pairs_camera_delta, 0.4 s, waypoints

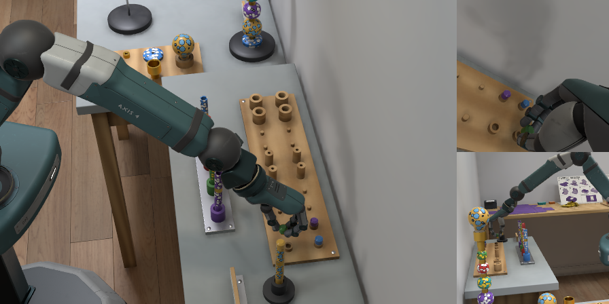R 104 143 1447, 3 68 73, 97 14 -17, 8, tips 16 35 124, 24 57 125, 6 58 125. Base. Camera 1210, -2 -68 -73

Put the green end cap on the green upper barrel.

position x=-51 y=-77 z=-9 rotation rx=-0.2 ry=+0.1 rz=+0.4 grip=-8 thumb thumb_x=+0 thumb_y=+10 thumb_z=-3 index index_x=-1 index_y=-5 index_z=-1 middle middle_x=+0 middle_y=-5 middle_z=-2 | base forward=-1 left=+0 turn_left=+0.0
